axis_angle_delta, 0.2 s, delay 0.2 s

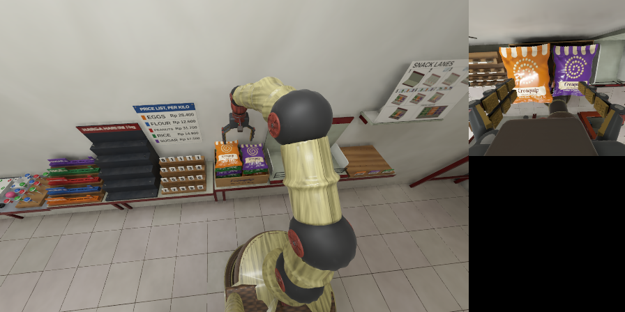R 642 107 1140, 0 1 -100, -1 -100 -1, 132. Base. Head -6 53. Camera 53 189 1789, 60 -6 -80, -10 -100 0

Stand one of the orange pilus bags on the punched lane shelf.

position: 0.0 0.0 0.0
base: 0.0 5.2 0.0
